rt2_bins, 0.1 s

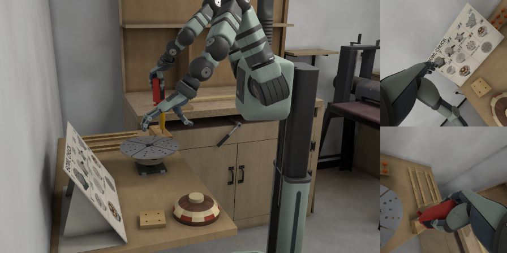R 459 -203 327, -2 -1 -100, 71 -71 0, 36, tips 12 15 104, 17 63 105, 3 64 104, -11 64 102. L 416 352 318, -1 1 -100, -98 -18 0, 81, tips 13 31 88, 18 -110 90, 4 -111 90, -11 -111 88. Base. Camera 419 1336 654, -7 -95 -32, -100 7 1

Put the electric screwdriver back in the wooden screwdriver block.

0 136 114 128 127 128 120 188 128 128 128 128 128 128 128 128 128 128 128 128 128 128 128 128 128 128 0 128 128 128 128 128 128 128 128 128 128 128 128 128 128 128
